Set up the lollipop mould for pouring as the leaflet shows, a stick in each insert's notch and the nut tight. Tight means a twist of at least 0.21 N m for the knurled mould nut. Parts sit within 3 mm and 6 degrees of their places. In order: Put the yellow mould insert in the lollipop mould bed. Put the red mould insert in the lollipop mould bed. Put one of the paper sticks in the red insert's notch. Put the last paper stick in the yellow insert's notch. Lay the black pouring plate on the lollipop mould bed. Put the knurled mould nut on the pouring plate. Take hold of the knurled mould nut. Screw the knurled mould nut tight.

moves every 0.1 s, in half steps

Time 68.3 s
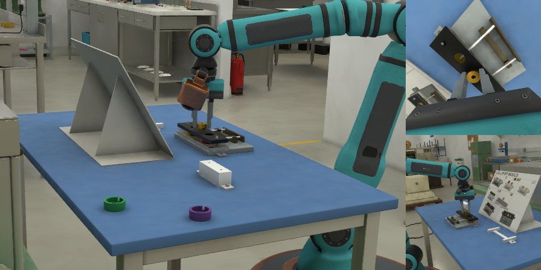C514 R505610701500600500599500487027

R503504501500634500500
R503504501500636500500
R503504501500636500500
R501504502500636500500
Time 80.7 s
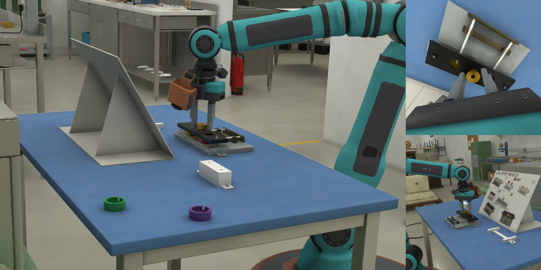C514 R505610700500600500592500460036

R500498500500356500500
R503498501500358500500
R503498501500358500500
R503498501499356498500
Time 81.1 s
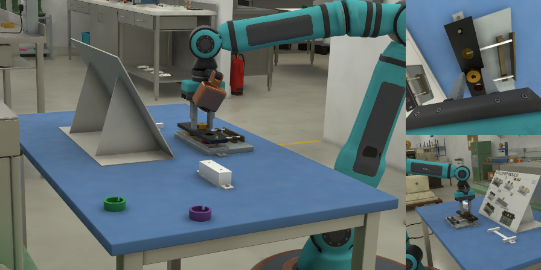C514 R505610700500600500591500541036

R502498499499356498500
R500498500500364500500
R503498501500404500500
R503498501500448500500
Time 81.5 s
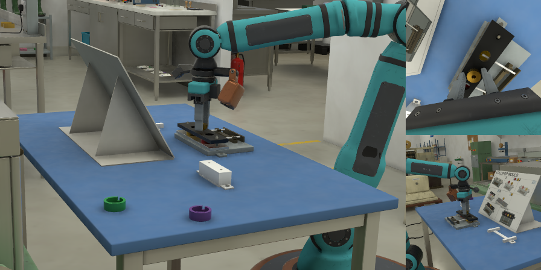C514 R505610700500600500533500594036

hold
hold
hold
hold
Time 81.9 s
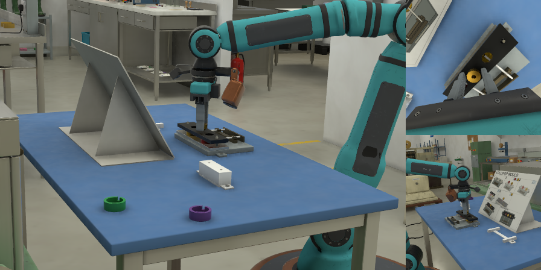C514 R505610700500600500520500598036

R501498502500546500484
R501498502500592500500
R501498502500628500500
R502498499500640500500
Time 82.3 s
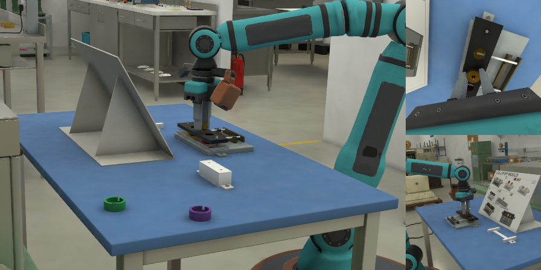C514 R505610700500600500565500576027

R502498499500642500500
R502498499500644500500
R502500499500644500490
R502500499500644500500
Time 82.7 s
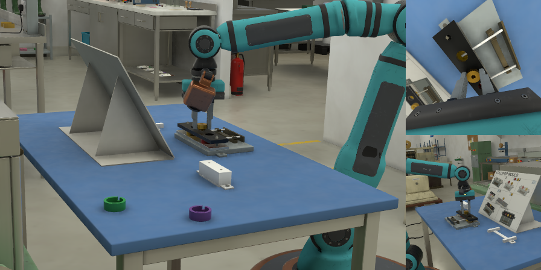C514 R505610700500600500600500503027

R502500499500644500500
R502500499500644500500
R502500499500642500500
R502500499500642500500
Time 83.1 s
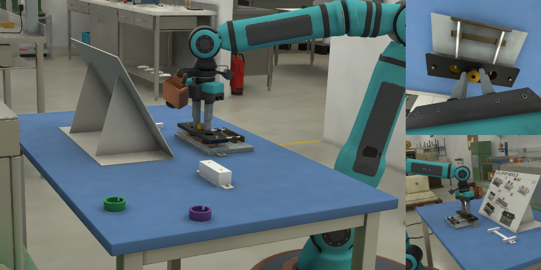C514 R505611700500600500570500428027

R502500499500644500500
R502500499500644500500
R502500499500644500500
R502500499500642500500
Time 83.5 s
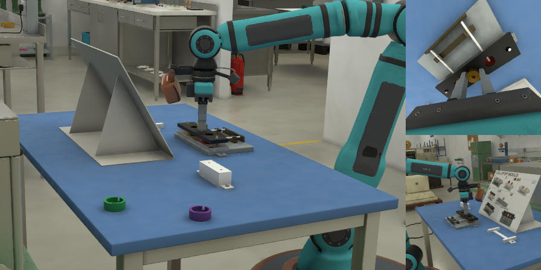C514 R505611700500600500504500400027

R502500499500644500500
R502500499500644500500
R502500499500644500500
R502500499500642500500
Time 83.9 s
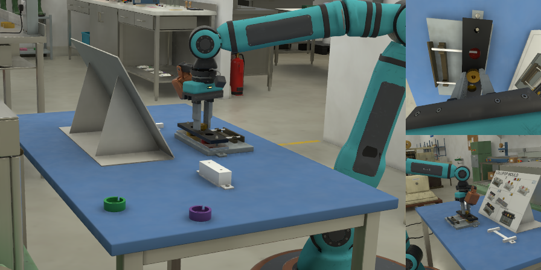C514 R505611700500600500422500438027

R502500499500642500500
R502500499500644500500
R502500499500644500500
R502500499500644500500
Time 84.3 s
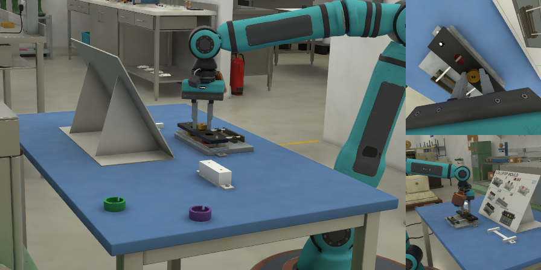C514 R505611700500600500401500516027

R502500499500644500500
R502500499500644500500
R502500499500642500500
R502500499500634500500
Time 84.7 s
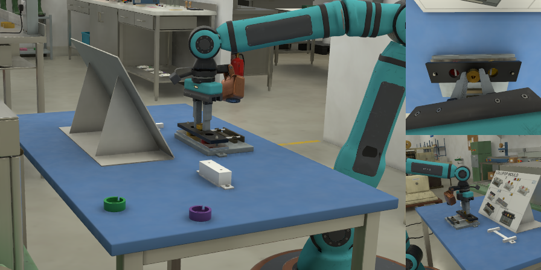C514 R505611700500600500445500584027

R502500499500596500500
R502500499500554500500
hold
hold
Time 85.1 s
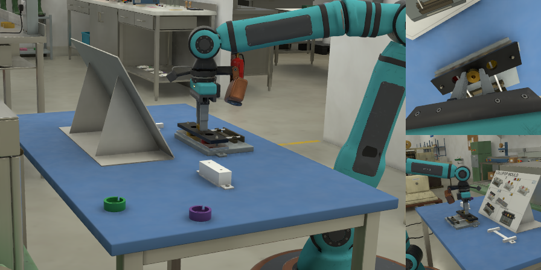C514 R505611700500600500475500597027

hold
hold
R502500499500452500510
R502500499500406500509
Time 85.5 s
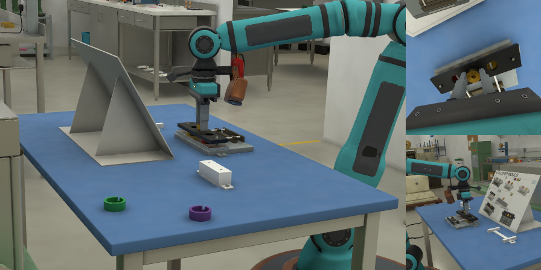C514 R505611700500600500464500593037

R502500499500370500500
R501498502498360501500
R501496502498356501500
R503496501500356500500
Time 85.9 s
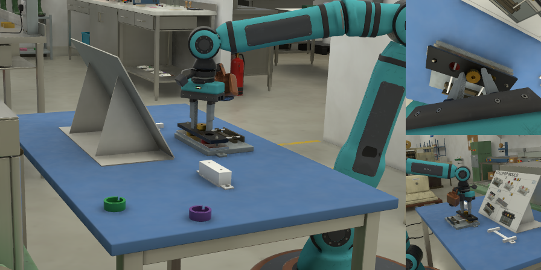C514 R505611700500600499408501538036

R503498501501356502500
R503498501501358502500
R503498501500358500500
R502498499500356500500
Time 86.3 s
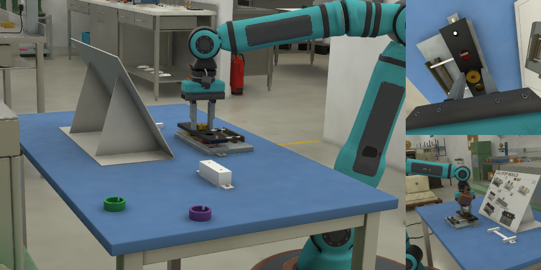C514 R505611700500600500405500467036

R502498499500356500500
R503498501498356501500
R503498501498358501500
R501498502498358501500
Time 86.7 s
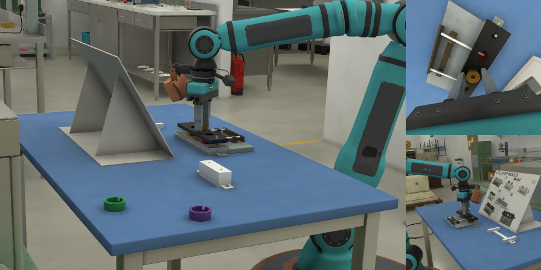C514 R505611700501600500470500404036

R501498502500356500500
R501498502500356500500
R503498501500356500500
R502498499498358501500
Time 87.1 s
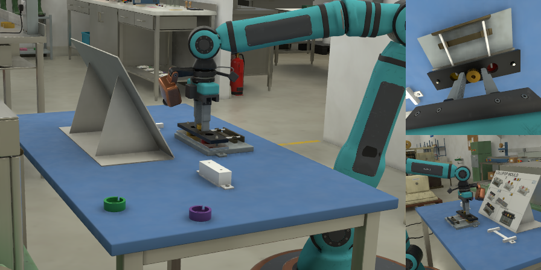C514 R505611700500600500551500414036

R502498499498358501500
R501498502498356501500
R501498502500356500500
R503498501500356500500
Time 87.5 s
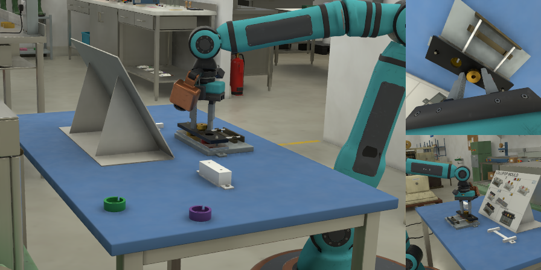C514 R505611700500600500598500480036

R502498499500358500500
R502498499500358500500
R501498502500356500500
R501498502500356500500
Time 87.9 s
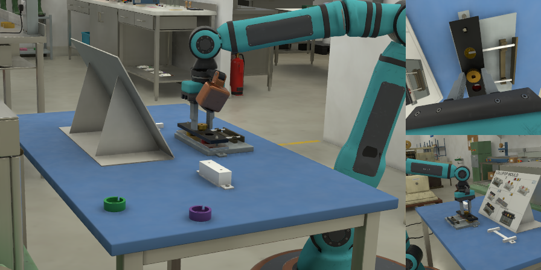C514 R505611700500600500581500559036

R501498502500356500500
R502498499500364500500
R502498499502404499500
R503498501502448499500
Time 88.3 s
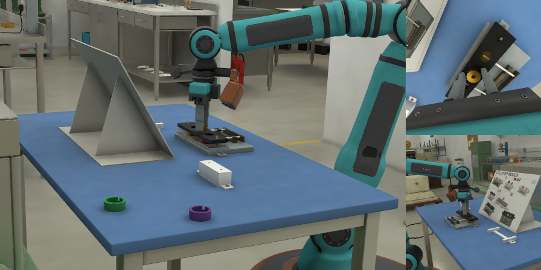C514 R505611700500600500524500597036

hold
hold
hold
hold
R502500499500546500484
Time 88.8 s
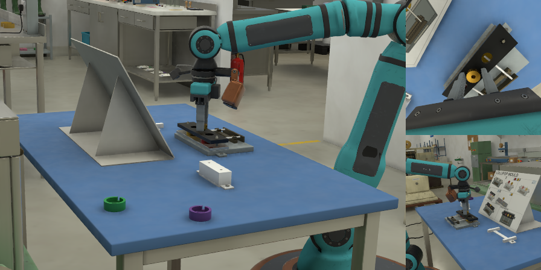C514 R505611700500600500519500598036

R502500499500592500500
R500500500498628501500
R502498499498640501500
R502498499498644501500
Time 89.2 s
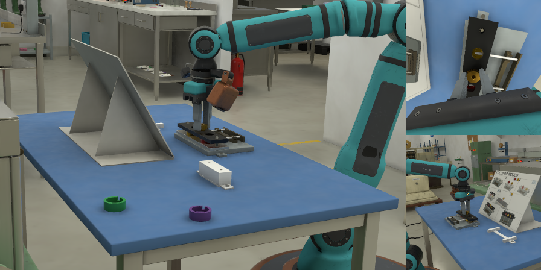C514 R505611701500600500572500569027

R502498499500644500492
R502498499500644500500
R502498499500642500500
R502500499500642500500
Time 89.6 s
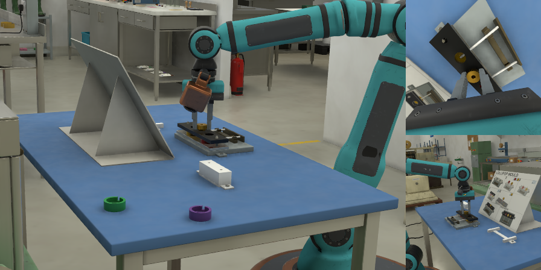C514 R505611700500600500600500503027

R502500499500644500500
R502500499501644502500
R502500499501644502500
R502500499501644502500
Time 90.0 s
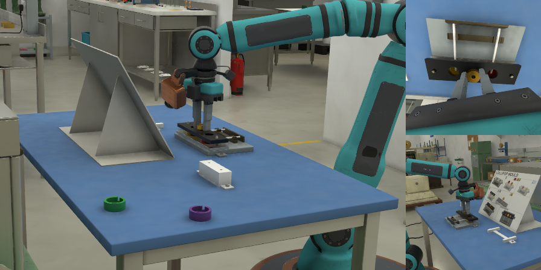C514 R505611700500600500562500421027

R502500499500644500500
R500500500500644500500
R500500500500642500500
R500500500500642500500
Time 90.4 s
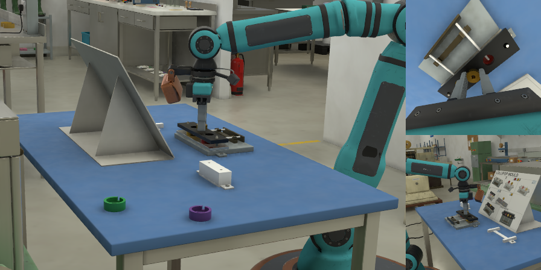C514 R505611700500600500483500401027

R502500499500644500500
R502500499500644500500
R502500499500644500500
R502500499500642500500
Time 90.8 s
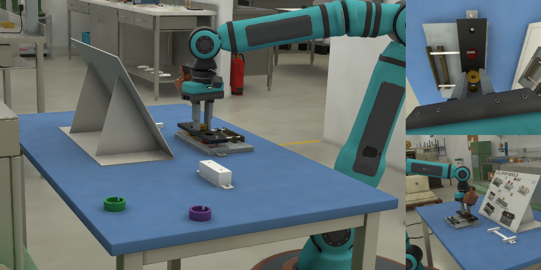C514 R505611700500600500416500446027

R502500499500644500500
R502500499500644500500
R502500499500644500500
R502500499500642500500
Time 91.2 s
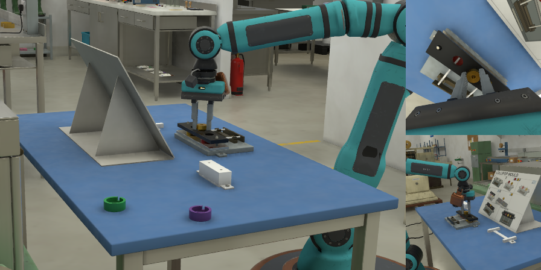C514 R505611700500600500403500526027

R502500499500642500500
R502500499500644500500
R502500499500636500500
R502500499500598500500
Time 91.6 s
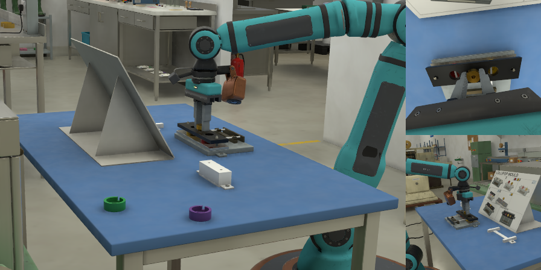C514 R505611700500600500453500589027

hold
hold
hold
hold
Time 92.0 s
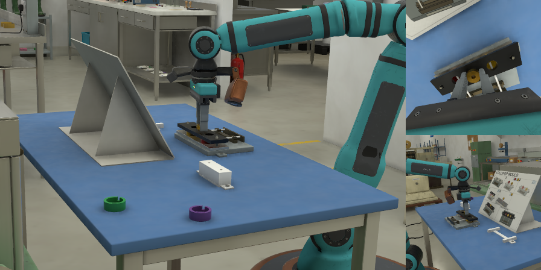C514 R505611700500600500475500597027

hold
R502498499
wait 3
R502498499500456500510
R502498499500410500509
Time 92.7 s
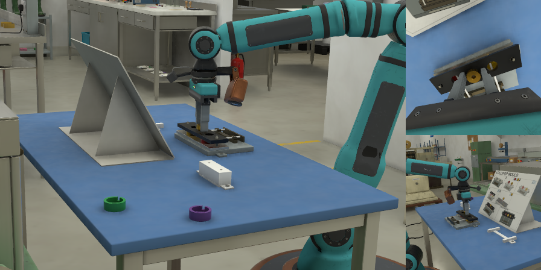C514 R505611700500600500470500595035

R501500502500376500500
R501498502500364500500
R503498501500362500500
R503498501500360500500
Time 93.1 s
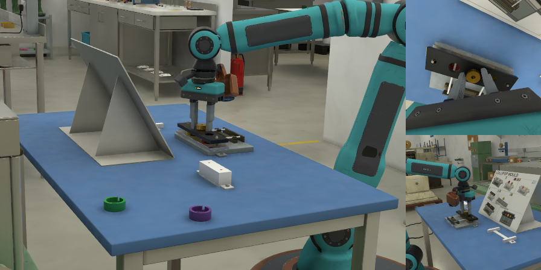C514 R505611700500600500413500550036

R503498501500360500500
R503498501500360500500
R503498501500362500500
R503498501500362500500
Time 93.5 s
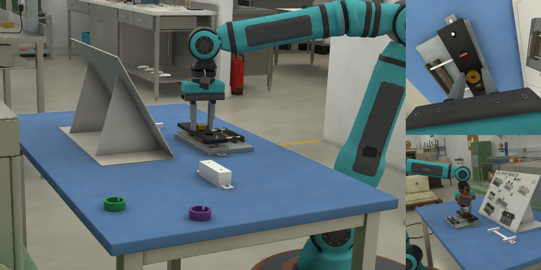C514 R505611700500600500407500462036

R503498501500362500500
R500498500498360501500
R500498500498360501500
R501498502498360501500
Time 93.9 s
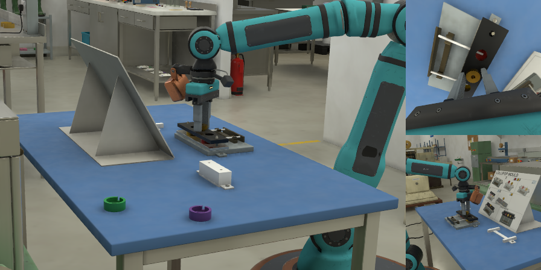C514 R505611700501600500464500407036

R503498501500362500500
R503498501500362500500
R503498501500362500500
R503498501498360501500
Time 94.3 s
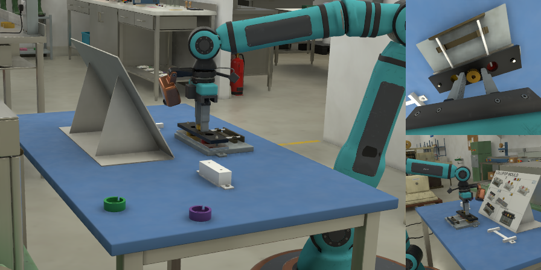C514 R505611701501600500542500409036

R503498501498360501500
R502498499498360501500
R500498500500362500500
R500498500500362500500
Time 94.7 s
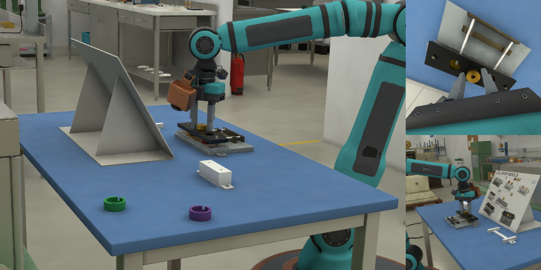C514 R505611700500600500595500468036

R501498502500362500500
R503498501500362500500
R503498501500360500500
R503498501500368500500
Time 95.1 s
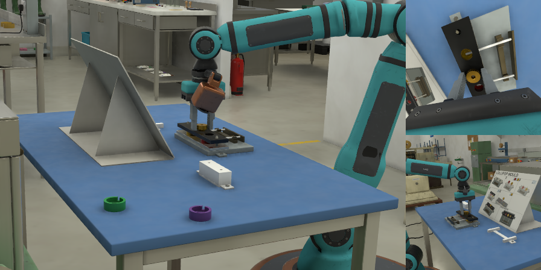C514 R505611700500600500593500537036

R500498500500406500500
R500498500500450500500
hold
R503498501
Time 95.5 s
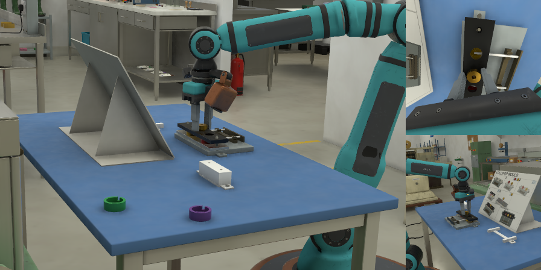C514 R505611700500600500570500572036

hold
hold
R503498501500546500485
R503500501500592500500
